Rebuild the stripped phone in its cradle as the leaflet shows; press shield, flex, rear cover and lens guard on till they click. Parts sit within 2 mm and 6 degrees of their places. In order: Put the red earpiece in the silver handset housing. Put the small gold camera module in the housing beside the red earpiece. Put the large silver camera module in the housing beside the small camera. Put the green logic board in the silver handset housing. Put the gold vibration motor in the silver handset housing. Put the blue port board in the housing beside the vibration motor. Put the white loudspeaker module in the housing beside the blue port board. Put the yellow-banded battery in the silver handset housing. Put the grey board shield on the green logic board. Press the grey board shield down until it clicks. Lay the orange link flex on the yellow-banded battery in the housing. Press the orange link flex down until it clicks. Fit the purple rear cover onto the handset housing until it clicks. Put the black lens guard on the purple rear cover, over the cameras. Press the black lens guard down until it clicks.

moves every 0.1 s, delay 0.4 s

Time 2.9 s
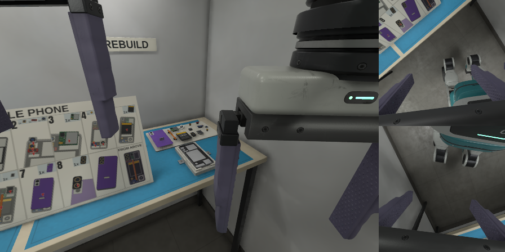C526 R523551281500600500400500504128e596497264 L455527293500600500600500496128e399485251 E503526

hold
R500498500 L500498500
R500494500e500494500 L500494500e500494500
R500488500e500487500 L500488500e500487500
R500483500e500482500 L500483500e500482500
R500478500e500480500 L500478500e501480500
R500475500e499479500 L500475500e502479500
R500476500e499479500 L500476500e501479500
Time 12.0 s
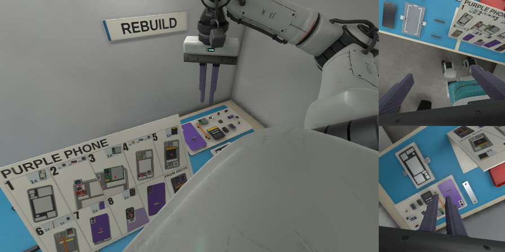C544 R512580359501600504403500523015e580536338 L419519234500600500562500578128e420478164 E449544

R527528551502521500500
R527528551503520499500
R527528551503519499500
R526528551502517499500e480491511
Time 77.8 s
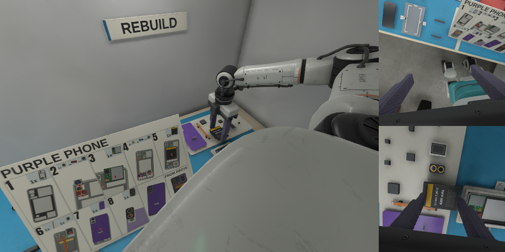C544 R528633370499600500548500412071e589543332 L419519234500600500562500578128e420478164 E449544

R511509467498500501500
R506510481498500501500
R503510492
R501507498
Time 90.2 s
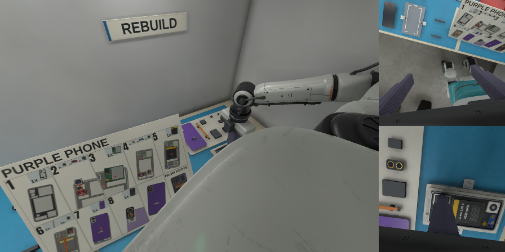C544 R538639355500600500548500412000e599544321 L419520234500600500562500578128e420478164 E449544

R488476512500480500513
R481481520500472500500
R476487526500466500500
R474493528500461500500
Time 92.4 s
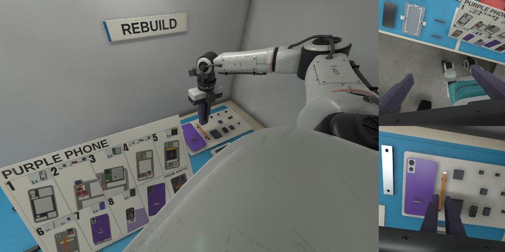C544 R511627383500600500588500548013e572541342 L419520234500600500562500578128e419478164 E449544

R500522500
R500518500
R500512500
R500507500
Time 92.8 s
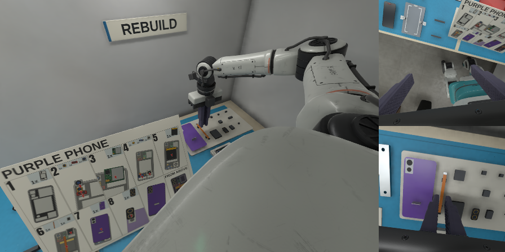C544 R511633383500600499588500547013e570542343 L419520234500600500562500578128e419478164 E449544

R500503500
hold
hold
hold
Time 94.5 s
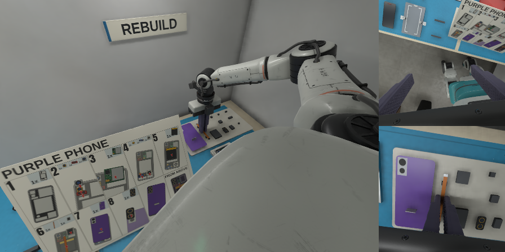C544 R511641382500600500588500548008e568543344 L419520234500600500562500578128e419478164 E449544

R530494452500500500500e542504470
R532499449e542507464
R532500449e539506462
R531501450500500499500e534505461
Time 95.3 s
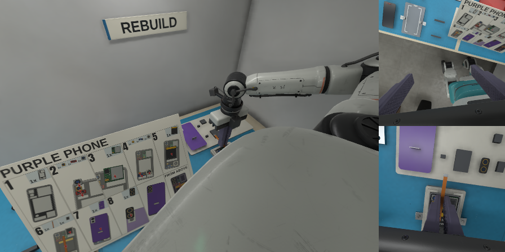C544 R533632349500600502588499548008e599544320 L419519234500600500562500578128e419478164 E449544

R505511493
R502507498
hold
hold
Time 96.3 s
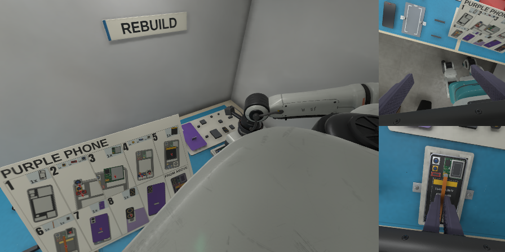C544 R541637336501600501588499548008e606543310 L419519234500600500562500578128e419478164 E449544

R501502499
R500502500
R500501500
hold
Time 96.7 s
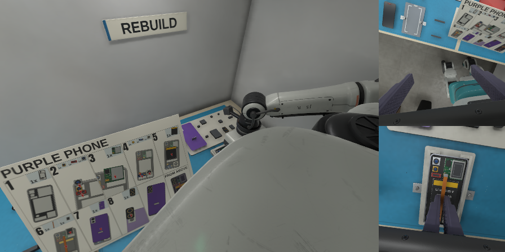C544 R541638336502600497588500548008e605543312 L419519234500600500562500578128e419478164 E449544

hold
R500500500500500500504
hold
hold
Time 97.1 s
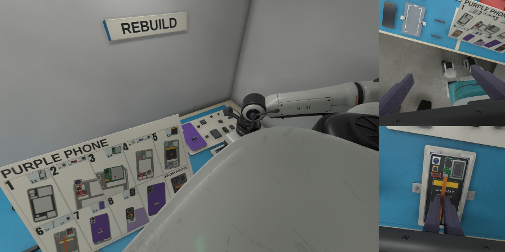C544 R541638336502600498588499548008e605543312 L419519234500600500562500578128e419478164 E449544

hold
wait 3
R499496501
R498492504
R493493513e496504507
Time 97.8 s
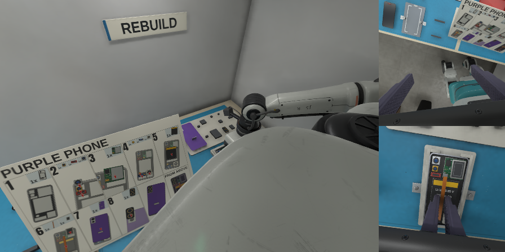C544 R541638336502600498588499548012e605543312 L419519234500600500562500578128e419478164 E449544

R488496523501500501488e491505514
R487500525e488502518
R489502522501500501500e489499516
R493504513e493499510
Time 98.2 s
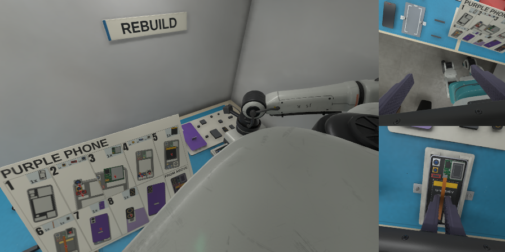C544 R541636337502600498588500547012e605543312 L419519234500600500562500578128e419478164 E449544

R497506505502499501500e497501503
R499506501
R500504501
R501504500
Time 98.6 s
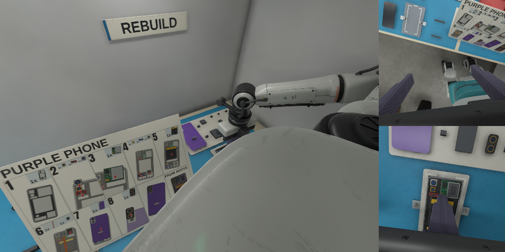C544 R535636347500600499588500547000e600544319 L419519234500600500562500578128e419478164 E449544

R501504500
R501505500
hold
hold
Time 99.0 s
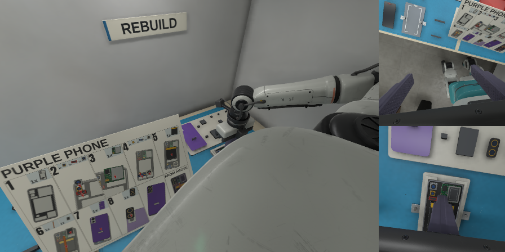C544 R535638348500600500588500548000e600544320 L419520234500600500562500578128e419478164 E449544

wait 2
R501501500
R500496500500499500500
R499487501500490500500
R495479503500479500512
R486476509500471500500
R476477515500466499500
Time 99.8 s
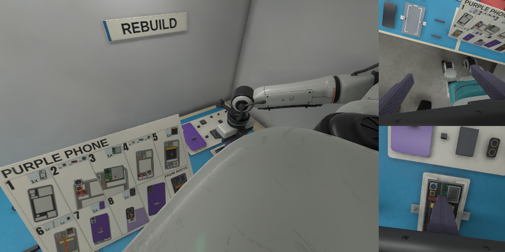C544 R535638348500600500588500548000e600544320 L419520234500600500562500578128e419478164 E449544

R469484520500462499500
R464491522500459500500
R463497523500459500500
R464499522500459500500
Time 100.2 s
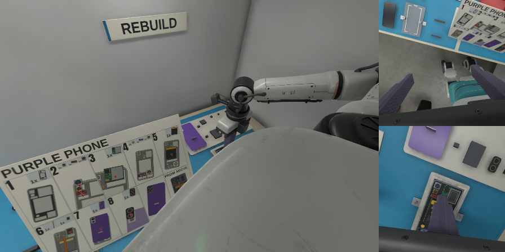C544 R532631350499600500571500571000e599543321 L419519234500600500562500578128e419478164 E449544

R469500520500460500500
R473500517500463501500
R479500513500469501500
R483500510500475500500e483496509 Le501500500
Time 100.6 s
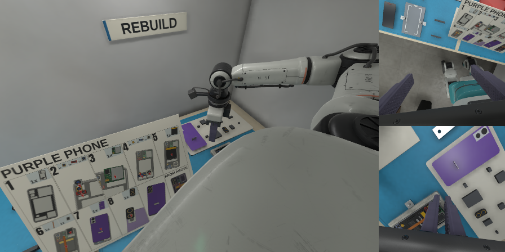C544 R517626359500600500518500598012e586542334 L419520234500600500562500578128e419478164 E449544

R488500508501485500500
R493500505
R498501502
R499500501
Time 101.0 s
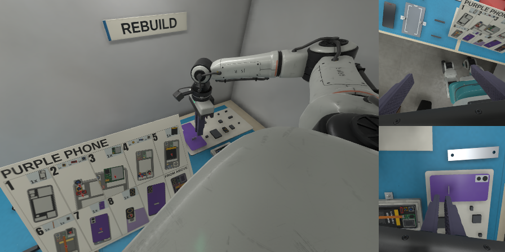C544 R505626366500600499464501593012e574542342 L419520234500600500562500578128e419478164 E449544

hold
hold
hold
R500506500
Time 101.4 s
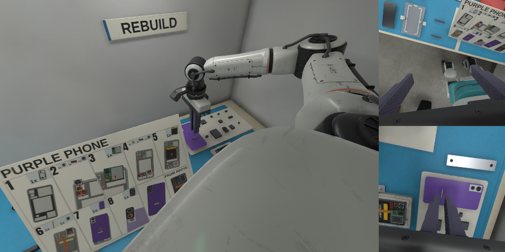C544 R501626369500600500452500588012e570540343 L419519234500600500562500578128e420478164 E449544

R500512500
R500519500
R500523500
R500522500
R500518500
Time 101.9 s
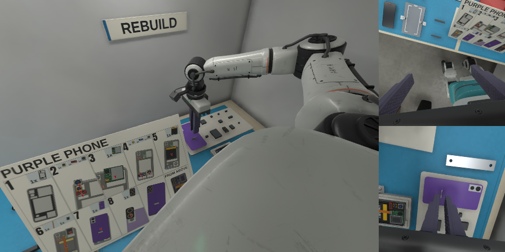C544 R501627369500600500452500588012e569541344 L419519234500600500562500578128e420478164 E449544

R500512500
R500507500
R500503500
hold
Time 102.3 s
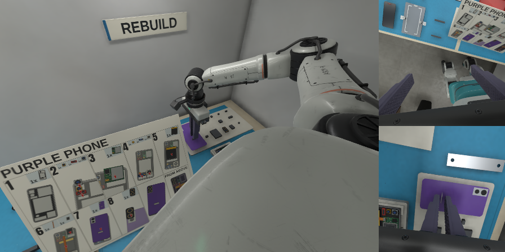C544 R501636369500600500452500588012e567542344 L419519234500600500562500578128e420478164 E449544

hold
R500500500500500500488
hold
hold
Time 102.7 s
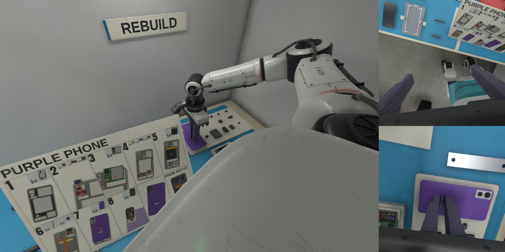C544 R501639369500600500452500588012e566543345 L419519234500600500562500578128e420478164 E449544

hold
hold
hold
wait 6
R501494499
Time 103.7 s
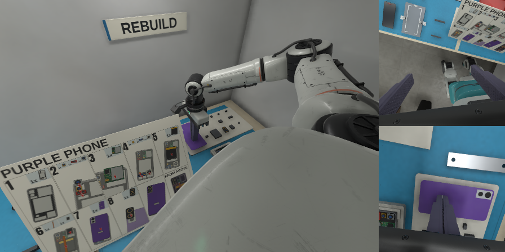C544 R501639369500600500452500588000e566543345 L419519234500600500562500578128e420478164 E449544

R503487497
R512483491
R523483482
R534488473
R541493467
R545498464
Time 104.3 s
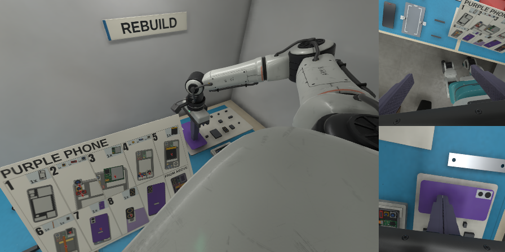C544 R502636367500600500452500588000e570542343 L419519234500600500562500578128e420478164 E449544

R545500464e544503459
R542500466e538504459
R538500468e533502458
R532501473e527499462
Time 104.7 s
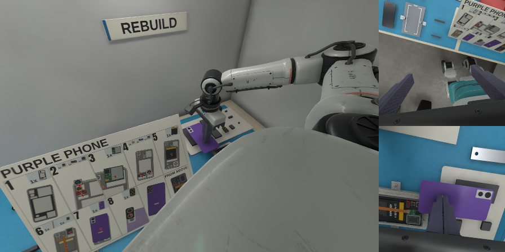C544 R515631357500600501452499588000e584542335 L419519234500600500562500578128e420478164 E449544

R525501479e518498470
R516501487
R509502494499500500500
R504502498
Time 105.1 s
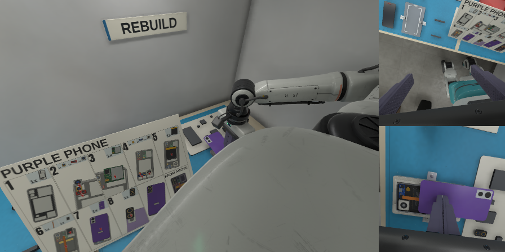C544 R534631342500600501452499588000e602543317 L419519234500600500562500578128e420478164 E449544

R501501499
hold
hold
hold
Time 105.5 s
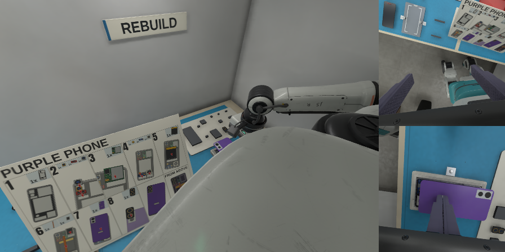C544 R542631336500600500452499588000e608542307 L419519234500600500562500578128e420478164 E449544

R502503495
R505505491
R504508492
R502511496
R501510498
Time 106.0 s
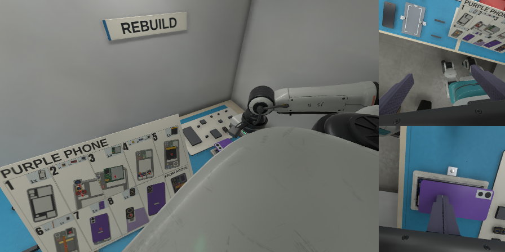C544 R542632336500600500452500588000e608542307 L419519234500600500562500578128e420478164 E449544

R500506500
R500503500
hold
hold
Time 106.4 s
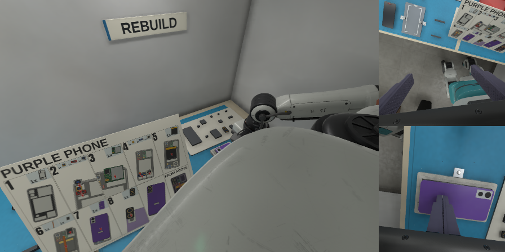C544 R544636333500600500452500588000e609541305 L419519234500600500562500578128e420478164 E449544

R500501500500500500512
hold
hold
hold
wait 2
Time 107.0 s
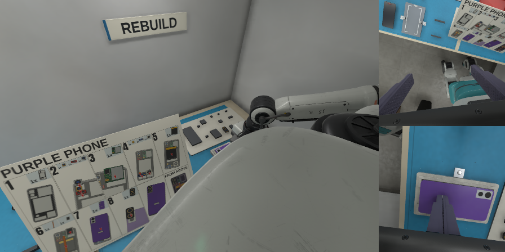C544 R544637333500600500452500588000e608541306 L419519234500600500562500578128e420478164 E449544

hold
R500503500
R500506500e499503501
R500507500
R501509500
R501511500
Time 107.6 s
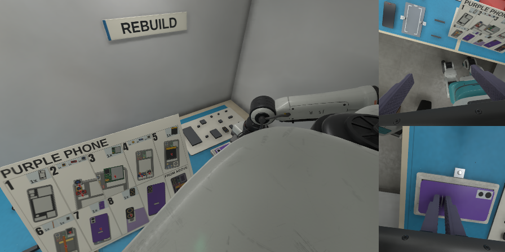C544 R544637333500600500452500588012e608541306 L419519234500600500562500578128e420478164 E449544

R500512500
hold
hold
R501512500
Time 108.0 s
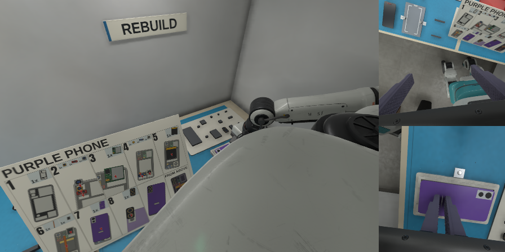C544 R544638333500600501452499588012e608542307 L419520234500600500562500578128e420478164 E449544

hold
hold
R500505500
R500497501
R500481506
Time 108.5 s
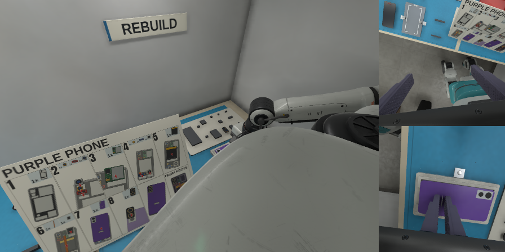C544 R544638333500600501452499588012e608542307 L419520234500600500562500578128e420478164 E449544

R499468514e503502494
R497473533e496504509
R495485552500500500529e487504526
R494494560e481501534
R494498560e477501535
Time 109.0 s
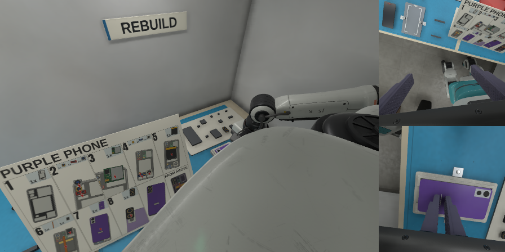C544 R544634334500600500452500588012e609541305 L419519234500600500562500578128e420478163 E449544

R495499558e476500533
R495500555e476499530
R496501547
R497500537
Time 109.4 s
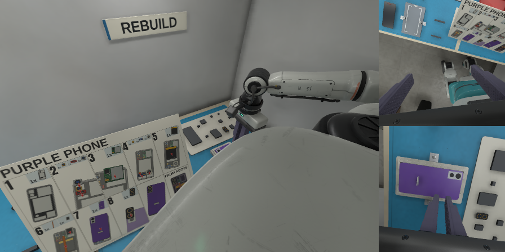C544 R542626353500600499452500588024e604543314 L419519234500600500562500578128e420478164 E449544

R498500525
R499500516
R500500508
hold
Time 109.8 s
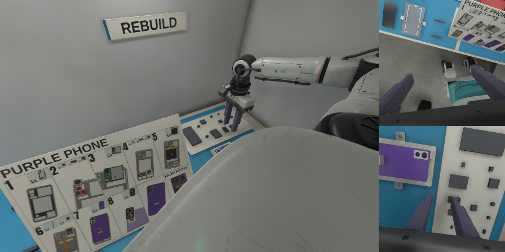C544 R539626377500600499452501588041e593542327 L419519234500600500562500578128e420478164 E449544

hold
hold
hold
R500506500
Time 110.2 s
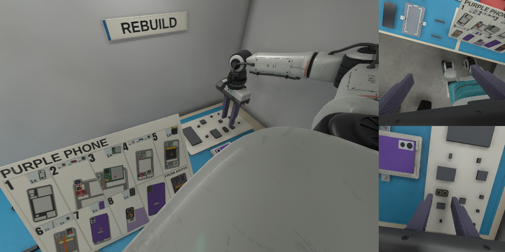C544 R539626385500600500452500588041e589542331 L419519234500600500562500578128e420478164 E449544

R500513500
R500520500
R500524500
R500522500
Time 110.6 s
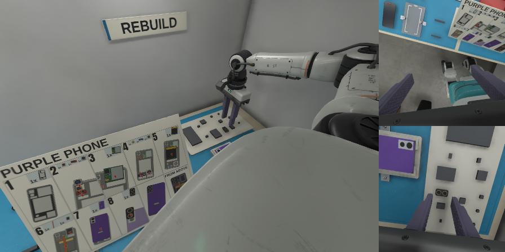C544 R539626385500600500452500588041e589542331 L419519234500600500562500578128e420478164 E449544

R500518499
R500512500
R500507500
R500503500
